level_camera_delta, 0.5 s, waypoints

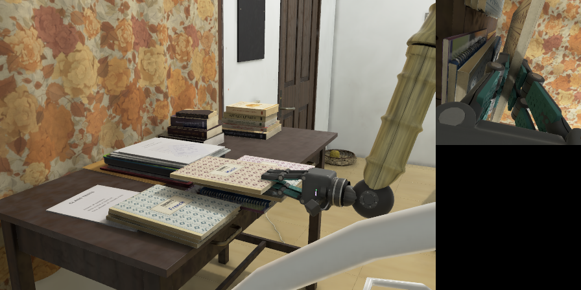R 126 343 925, -86 -1 50, 1 -100 0, 10. Base. Camera 426, 0 27 96, 100 1 0

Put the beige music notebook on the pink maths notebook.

R618501660501500501490 B500500500
